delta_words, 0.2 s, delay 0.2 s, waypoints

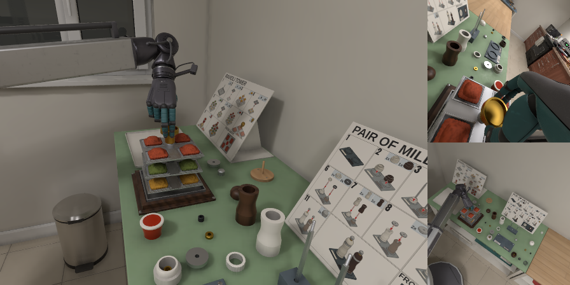R -114 259 685, -1 100 4, 11 4 -99, 45, tips 14 17 122, 23 78 123, 6 77 122, -8 28 65, -17 31 56. Base. Camera 452, 2 40 92, 100 -4 0

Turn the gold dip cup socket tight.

R right 1 tipaway 0 open 3t501498500i500501500m500501500r500500499l501500502 B500500500
